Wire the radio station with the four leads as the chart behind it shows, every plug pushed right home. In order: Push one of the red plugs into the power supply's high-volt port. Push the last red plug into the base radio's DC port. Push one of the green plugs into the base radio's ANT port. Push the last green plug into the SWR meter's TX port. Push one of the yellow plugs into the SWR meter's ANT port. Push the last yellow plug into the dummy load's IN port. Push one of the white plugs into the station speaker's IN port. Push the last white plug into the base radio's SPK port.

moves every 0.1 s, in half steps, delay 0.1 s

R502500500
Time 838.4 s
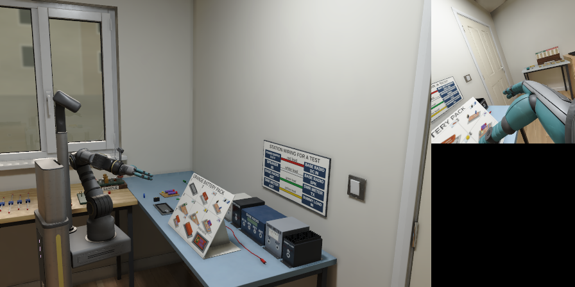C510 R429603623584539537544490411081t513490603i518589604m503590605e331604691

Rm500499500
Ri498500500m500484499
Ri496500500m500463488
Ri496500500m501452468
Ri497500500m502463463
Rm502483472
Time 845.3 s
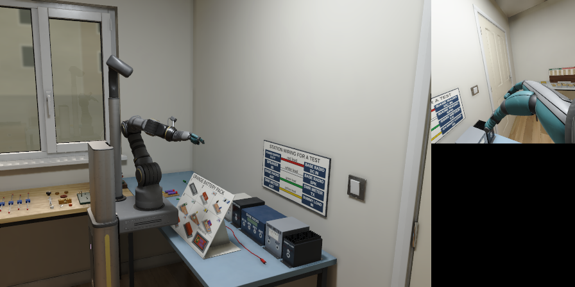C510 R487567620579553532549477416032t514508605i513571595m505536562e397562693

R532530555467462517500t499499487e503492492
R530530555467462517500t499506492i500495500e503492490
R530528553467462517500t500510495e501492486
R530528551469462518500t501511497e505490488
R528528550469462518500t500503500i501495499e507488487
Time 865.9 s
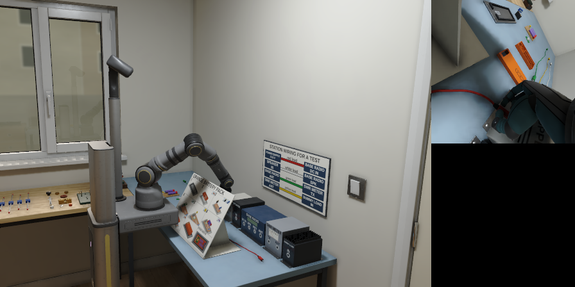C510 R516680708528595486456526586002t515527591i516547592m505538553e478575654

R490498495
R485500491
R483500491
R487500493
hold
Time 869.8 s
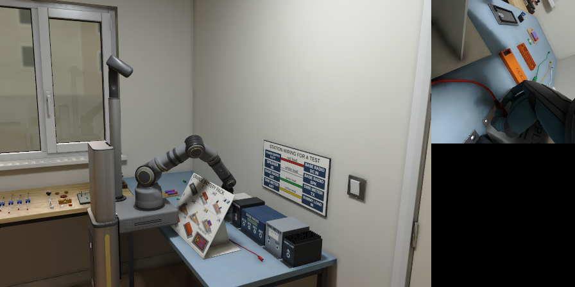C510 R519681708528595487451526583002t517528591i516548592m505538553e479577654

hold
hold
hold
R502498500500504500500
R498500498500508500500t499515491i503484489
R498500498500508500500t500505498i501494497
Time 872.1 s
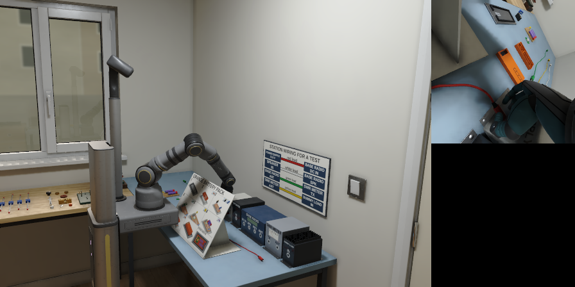C510 R518677708528595486454526585012t514522590i515557592m505537562e476573653

R519388443494542506500
R527390434492546505500
R531392432491550507500
R535392433491550507500
R536394431491550507500
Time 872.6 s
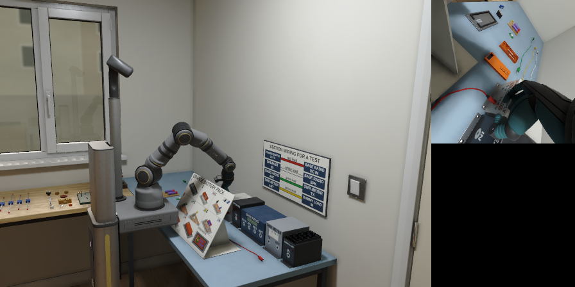C510 R520655698521595476477529593016t514520590i514559592m505537562e464560652

R536396431492550505500
R536400427492550505500
R538406421494550504500
R541416413496550504500
R544426403498552502500
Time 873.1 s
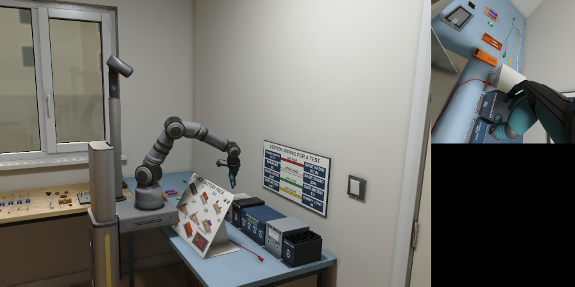C510 R527635683507594466508533594016t514520590i514559592m505537562e455555652

R547442393500552500500
R549456384502552496500
R552474374504550494500
R553492368507548491500
R553510364509544489500
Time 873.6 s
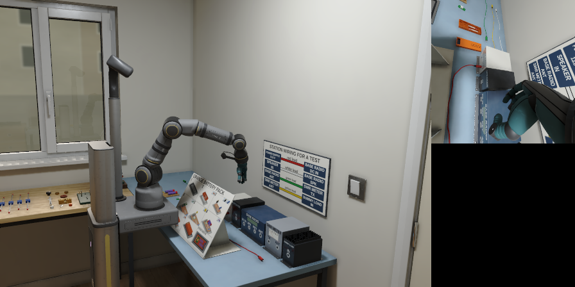C510 R536624662495594466540533586016t514520590i514559592m505537562e454555649

R553526364511542487500
R553538364513538485500
R551548366513536483500
R549552367513534483500
R549554367511534483500
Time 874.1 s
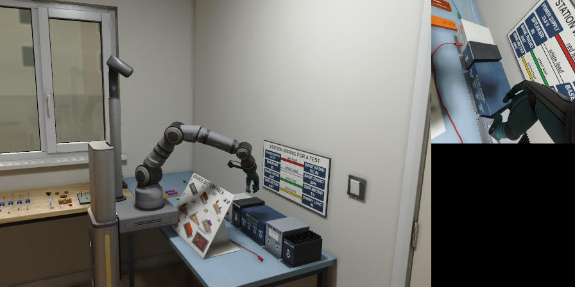C510 R546629636495597476565522573016t514520590i514559592m505537562e459560640

R548554369511534483500e525562432
R546558371511534483500e525568432
R544568377511534483500
R537580387511532485500
R525602410509528487500
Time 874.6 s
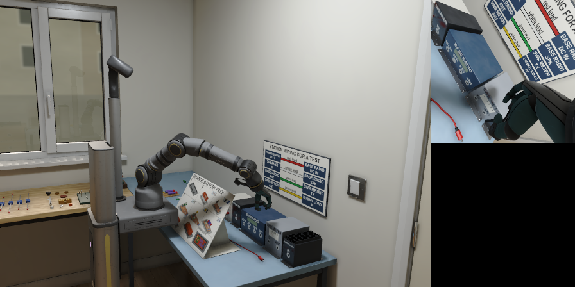C510 R556640611501599485582508557016t514520590i514559592m505537562e464572627

R511620433507526491500
R499634464502522494500
R489640483500518496500
R486634497500514498500
R484620501500510500500
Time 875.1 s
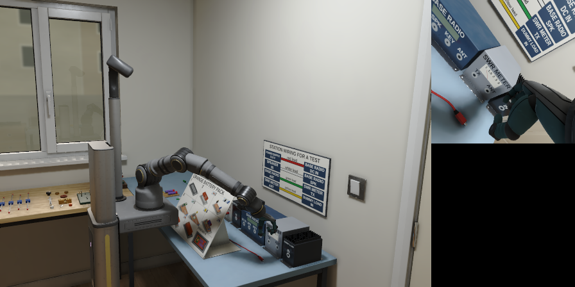C510 R558663598505599489591500542016t514520590i514559592m505537562e468586619

R488582501500508500500
hold
R498516502
hold
hold
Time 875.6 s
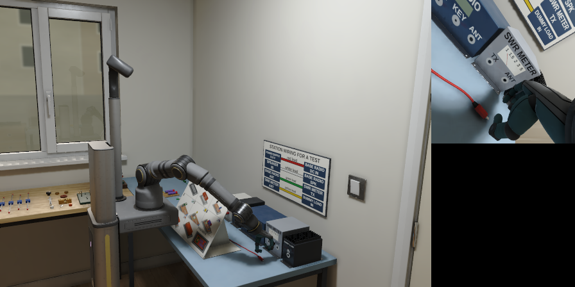C510 R556679598504599489593500537016t514520590i514559592m505537562e469592616

hold
R489520509
R478540518
R476556524
R482556525t500502500i500497500
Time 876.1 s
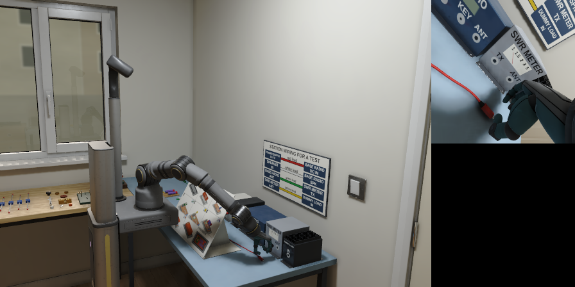C510 R554683599504599489593500537016t514520590i514559592m505537562e468593616

R491544517t500505500i500495500
R495528512i500495500
Ri500495500
Ri500495500
Rt500502500i500495500
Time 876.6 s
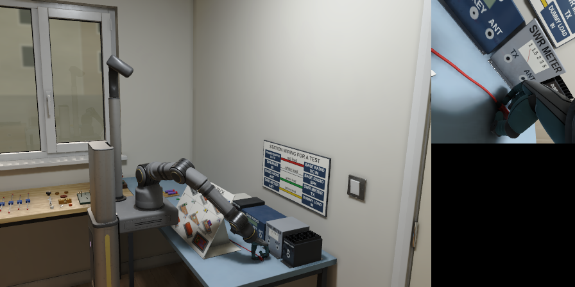C510 R553690602505599489593500537008t514524590i515553592m505537562e468596614

Rt500502500i500495500
Rt501503500i501495500
Rt500501500i500497500
Rt500501499i500498499
Rt501505497i501495497m500500497
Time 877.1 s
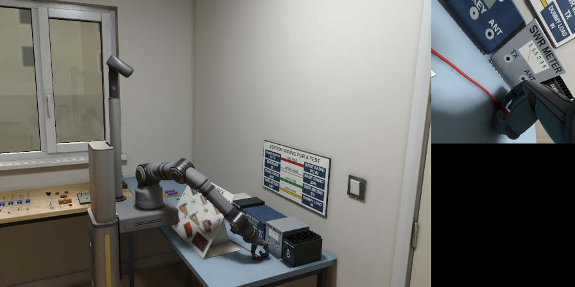C510 R553690602505599489593500537004t514526591i515549592m506537562e468596614

Rt501508496i501493496
Rt501507497
R500498500t501508497i502492497m500500497
R502486500
R504472498t501508497m500500497
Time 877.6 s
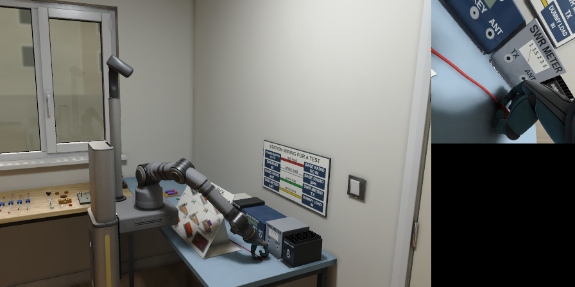C510 R552690602504599489593500537002t515527590i516547591m506537558e468596614

R514446495498500500500m500500497
R523428492498498502500
R519428491496486506500
R508440495491474511500i499492495m500500498
R496456500489462515500
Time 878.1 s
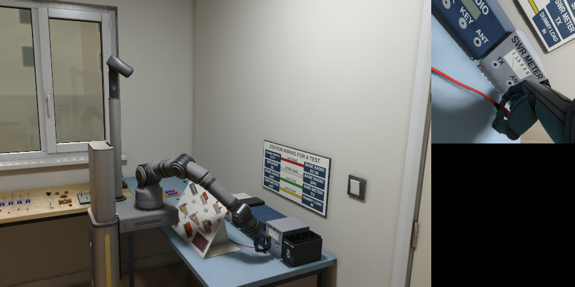C510 R555679600503599488592502540002t514528590i518547592m506537555e468591617

R488470501487458517500
R484476503486456519500
R482480503486456519500
R482480503486454519500
R482480505486454519500
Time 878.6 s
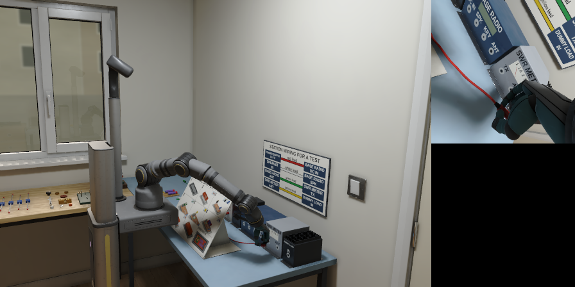C510 R552673600497598479575516564002t515527590i515547592m506537553e471590620

R482480503486454519500
R482480505486454519500
R482480505486456519500
R481480507486456519500
R483484515488454519500
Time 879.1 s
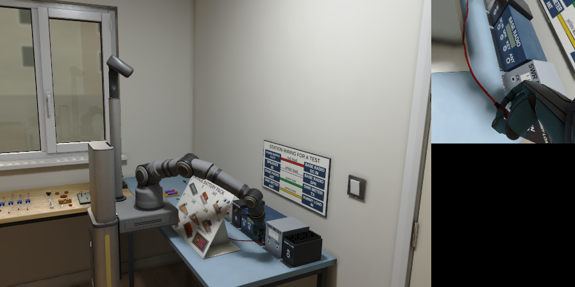C510 R549669601493595468549531581002t515527590i515547592m506537553e474592622

R486488527491454517500
R488496547495452516500
R493502564499452514500
R499510586503452512500
R502516602507452513500
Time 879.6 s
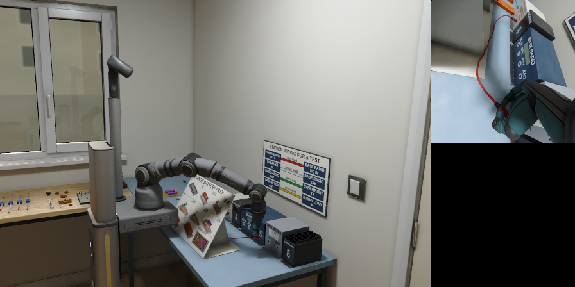C510 R546668608494592462518539590002t515527590i515547592m506537553e477592626

R499522616509452513500
R492524624509452511500
R472522628509456511500
R454518629509460507500
R440514630510466503500
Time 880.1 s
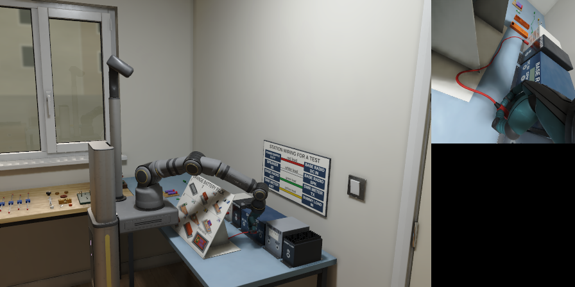C510 R545672631499594466485534593002t515527590i515547592m506537553e480592633

R435508631513470493500
R439500632515474483500
R446496630518476473500
R457504619518476471500
R470518602516474473500
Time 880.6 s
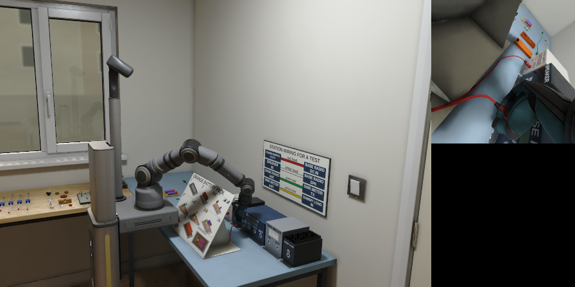C510 R534673657514596475469528591002t515527590i515547592m506537553e475579636

R486540573512474481500
R499552544507476489500
R502546520504482494500
R503528508502490498500
hold
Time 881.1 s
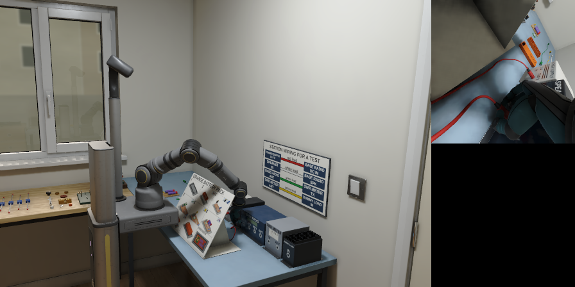C510 R532681669527595485458526587002t515527590i515547592m506537553e475579636

hold
hold
hold
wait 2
R504504500500502498500
R508506503502504496500
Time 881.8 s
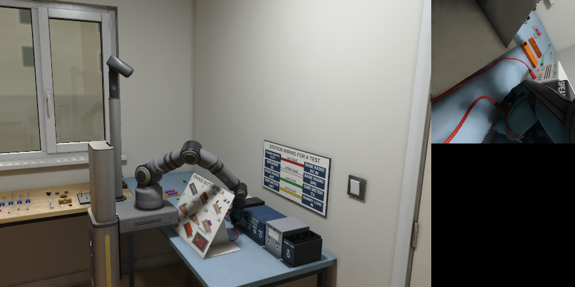C510 R532682669527595485457526587002t515527590i515547592m506537553e476580636

R512506505
R513504507
R513500507
R509498507
R508494505
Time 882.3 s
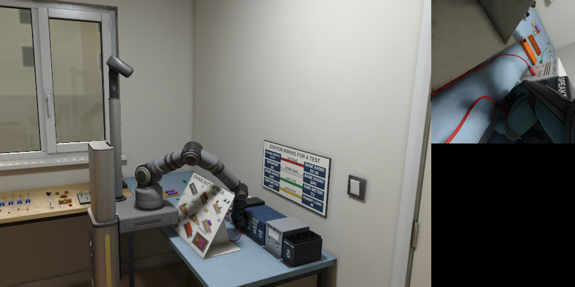C510 R534683670529595485459526587002t515527590i515547592m506537553e477581636

R506492504
R506492504
R506492504
hold
hold
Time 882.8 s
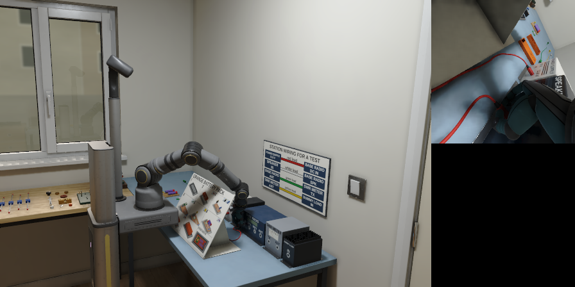C510 R535682671529595485459526587002t515527590i515547592m506537553e477581637

hold
hold
R510496505500494500500t500509497i502490493m500501500
R515496507500488500500t501516493i503485489
R521496510500484500500t502519490i504482486
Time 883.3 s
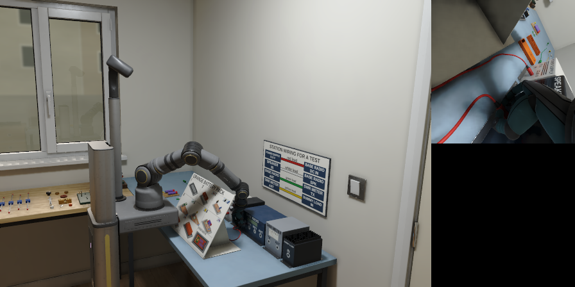C510 R535681671529595486458526587002t516527590i517547591m506538553e477581637

R523496512500482500500t501520489i502481485
Ri503481485m500500499
Rt500519490
hold
hold
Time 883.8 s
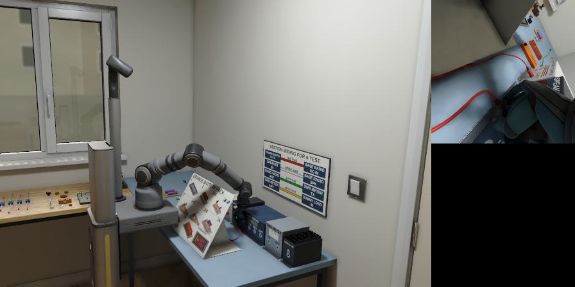C510 R537681672529595488450526583001t518529590i516547592m506538553e479584638

R502498500500508498500
R496500498500514498500t499514493i503484489
R494500498500514500500t500505498i501494497
Rt501500500i500501500
Rt501499500
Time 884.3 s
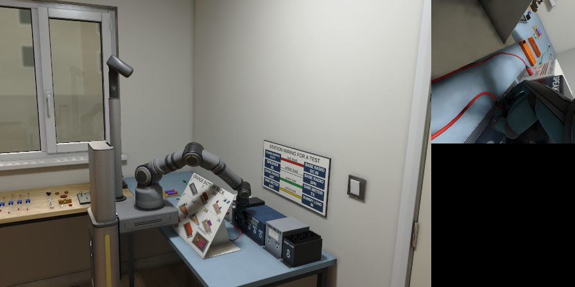C510 R537681672529595487455526585002t517528590i516548592m506538552e478583638

Rt501498500i500502500
Ri500502500
R500500500t500495500i500507499m500500502
Rt498493500i499508499m500499505
Rt497496500i498505500
Rt498500500i499502500m500500505
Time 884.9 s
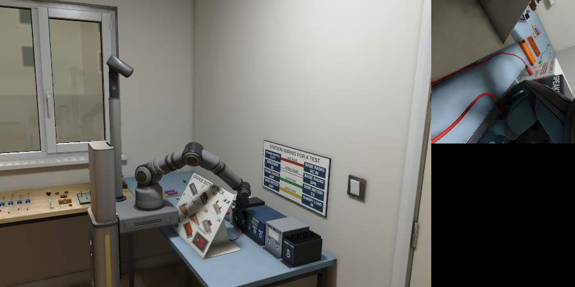C510 R537681672529595486456526586011t517522591i516555591m506538554e478582638

Rm500500505
Rt499502500
Rm500499503
hold
hold
R488470501500502500500
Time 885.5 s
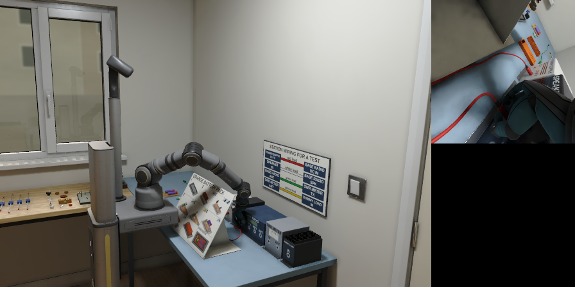C510 R537681672529595486456526586011t514523591i515557591m506536562e478582638

R480440500498504500500t499497500i499503500
R479412488490512503500t500497500
R486400473481522507500
R497396462475530510500
R506398454473534512500
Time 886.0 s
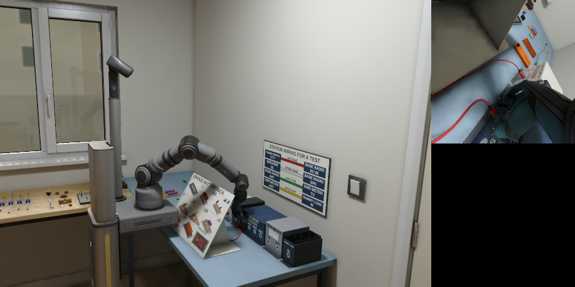C510 R534670670527594481460529587015t514520591i514559592m506536562e473573639

R508400452471536514500
R510402451471536512500
R510408455471534512500
R509418459475530510500
R506442472481522507500
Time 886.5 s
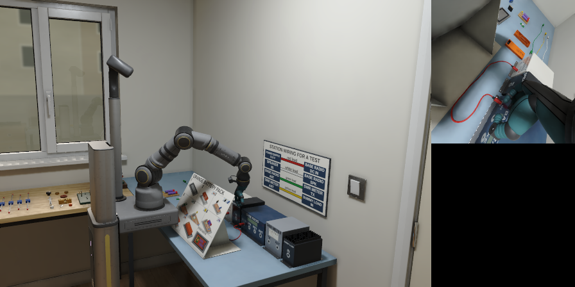C510 R534650660513590459478543588015t514520591i514559592m506536562e467565646

R503468484490512505500
hold
hold
hold
hold
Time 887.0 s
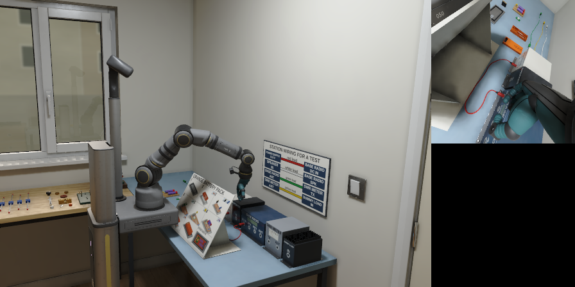C510 R535643656505587451485549586015t514520591i514559592m506536562e466564648

B498504500
B494516499
B489531498
B486541498
B485542498
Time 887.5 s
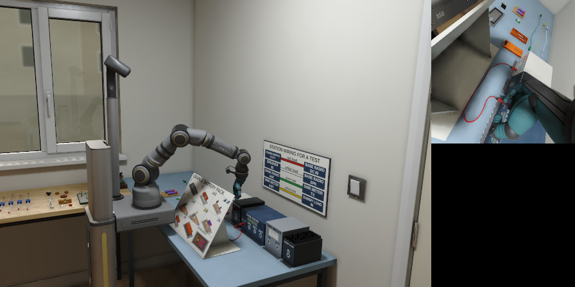C510 R529643662505587451485549586015t514520591i514559592m506536562e462564652

B487535498
B492521499
hold
hold
hold
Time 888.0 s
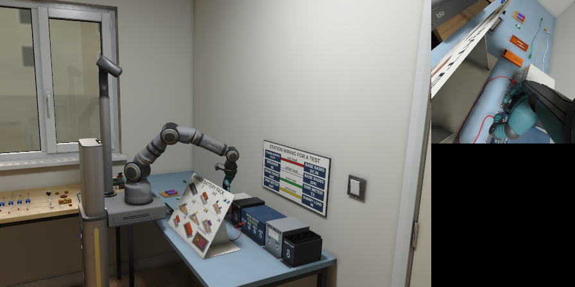C510 R519643671505587451485550586015t514520591i514559592m506536562e450564663

hold
hold
hold
hold
R486492529496510498500
R469484558494520496500
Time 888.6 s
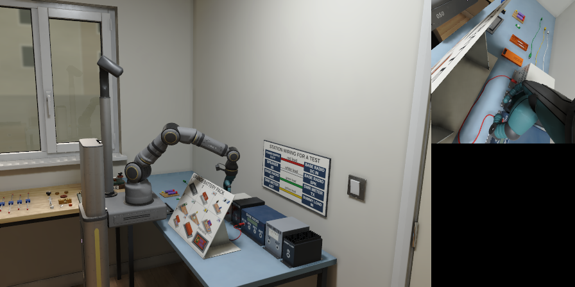C510 R519643671505587451485549586015t514520591i514559592m506536562e450564663

R451476590491530493500
R441472608489536493500
R436472619487540493500
R436474623489542491500
R440482628491544489500
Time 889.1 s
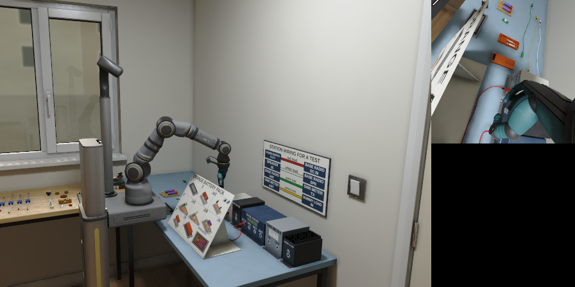C510 R509638689497583444506556583015t514520591i514559592m506536562e443557671

R444490630495544488500
R451502633501544484500
R459514633508542481500
R470528632514540477500
R478540629518536473500
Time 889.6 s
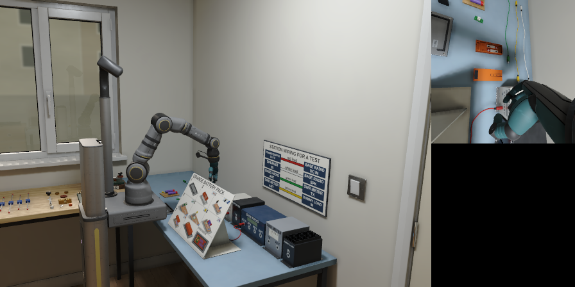C510 R498638715489583445535555576015t514520591i514560592m506536562e437553680

R486548623520534472500
R491554620522532470500
R493556618524532470500
R495556618525532468500
R495558616525530468500
